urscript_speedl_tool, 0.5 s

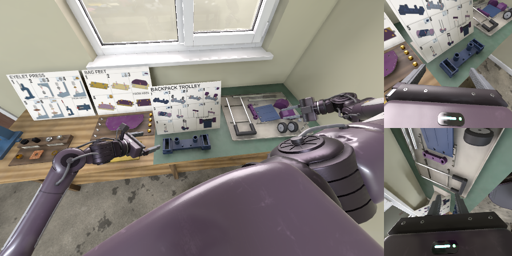R 503 516 465, -58 72 37, 19 56 -80, 34. L -206 531 309, 47 65 60, 79 0 -62, 110. Base. Head -30 54. Camera 711, 0 81 58, 100 0 0

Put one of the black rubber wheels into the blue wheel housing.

speedl(in_tool([0.122, 0.069, -0.022, -0.27, 0.43, -1.04]), a=5) # right
rq_move(177) # right
speedl(in_tool([0.000, 0.000, 0.000, 0.00, 0.00, 0.00]), a=5) # left
rq_move(0) # left
set_base([0.000, 0.000, 0.000])
set_head([0.00, 0.00])
